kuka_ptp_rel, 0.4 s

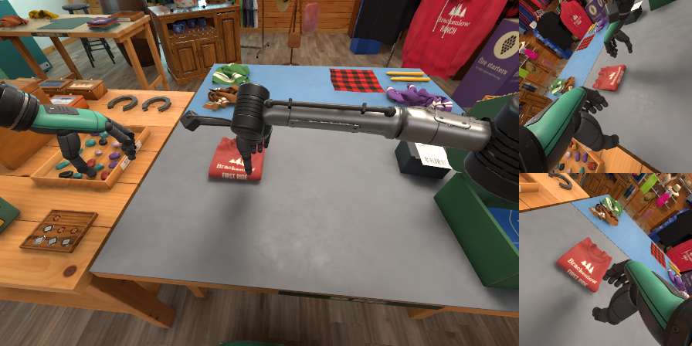R joints 94 14 -94 93 51 -77 79, 525 77 135, 0 -1 -100, 99 10 0, 58, tips 15 10 124, 21 83 126, 4 83 125, -13 84 122, -28 86 109. L joints 120 98 -107 118 104 -62 -22, 421 343 203, 0 0 -100, -75 66 0, 60, tips 15 -9 124, 21 -84 125, 4 -85 125, -13 -85 121, -28 -87 109. Torso joints 253. Base. Head 6 40. Camera 134 9 505, 68 7 -73, 10 -100 -1

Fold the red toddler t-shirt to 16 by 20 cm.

R: PTP_REL {A1 -0.44, A2 -1.64, A3 0.15, A4 -2.00, A5 0.02, A6 0.05, A7 0.29}
L: PTP_REL {A1 -0.03, A2 0.51, A3 0.14, A4 -0.01, A5 -0.07, A6 -0.08, A7 0.07}
L: GRIP(60.3)
